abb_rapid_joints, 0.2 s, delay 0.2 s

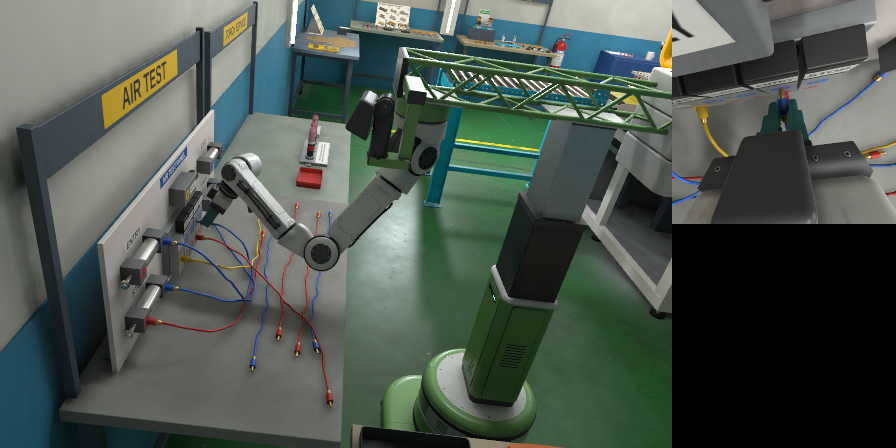R joints -37 37 48 103 -20 -97 -20, 902 -42 145, 50 0 -87, 0 -100 0, 14. Torso joints 521. Base. Camera 545 1331 953, -2 -87 -49, -99 -4 12
MoveAbsJ [-36.9,36.5,48.0,103.2,-20.5,-96.9,-20.4], vmax, fine, tool0;
g_MoveTo 14.3;
Set_torso [521.1];
Set_base [0.0,0.0,0.0];

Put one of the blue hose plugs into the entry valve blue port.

MoveAbsJ [-36.4,37.0,47.6,102.2,-20.6,-96.3,-20.3], vmax, fine, tool0;
g_MoveTo 0.0;
